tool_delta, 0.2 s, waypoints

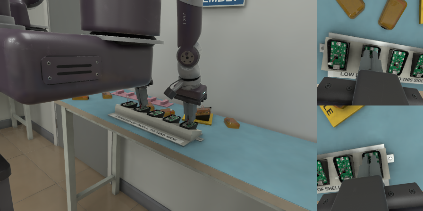R 128 237 661, 17 95 26, 80 2 -61, 5. L -43 236 794, 21 97 15, 79 -8 -61, 5. Base. Camera 302, 2 30 96, 100 -8 0

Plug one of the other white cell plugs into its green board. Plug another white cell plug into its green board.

R498500499501504500495 L498499500498508500495 B500500500
